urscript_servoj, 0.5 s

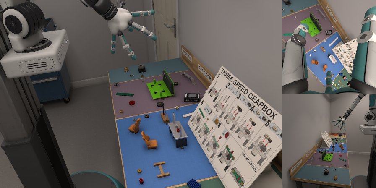R joints 23 -6 145 68 30 3, 476 -50 403, 57 25 -78, 17 -97 -19, 158, tips 0 -90 147, 113 -37 129, 53 73 147, -53 73 147, -113 -37 129. Torso joints 908. Base. Camera 380 -983 709, 8 85 -52, 98 -15 -11
servoj([0.4059, -0.1062, 2.5355, 1.1800, 0.5209, 0.0528])
rq_move(0)
set_thumb([0.000, -0.090, 0.147])
set_index([0.113, -0.037, 0.129])
set_middle([0.053, 0.073, 0.147])
set_ring([-0.053, 0.073, 0.147])
set_little([-0.113, -0.037, 0.129])
set_torso([0.908])
set_base([0.000, 0.000, 0.0000])

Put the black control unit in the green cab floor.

servoj([0.4184, -0.1081, 2.5366, 1.1784, 0.5305, 0.0456])
set_base([0.038, 0.056, 0.0289])
